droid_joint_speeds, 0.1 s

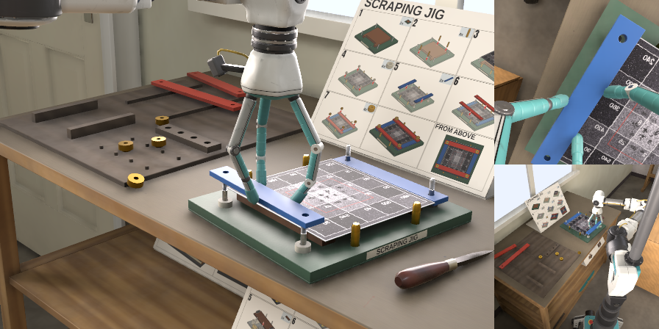R joints 90 134 -96 119 89 -86 22, 91 -683 76, -3 4 -100, 80 -60 -5, 57, tips 0 -18 201, 37 23 199, -37 23 199. Torso joints 372. Base. Camera -891 -947 508, 90 26 -36, 28 -96 0

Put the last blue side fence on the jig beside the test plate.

[0.00, -0.02, -0.05, -0.02, -0.02, 0.04, 0.00, 0.76, 0.000, 0.000, 0.000, 0.000, 0.000, 0.000, 0.000, 0.000, 0.000, 0.000, 0.000, 0.000, 0.00]
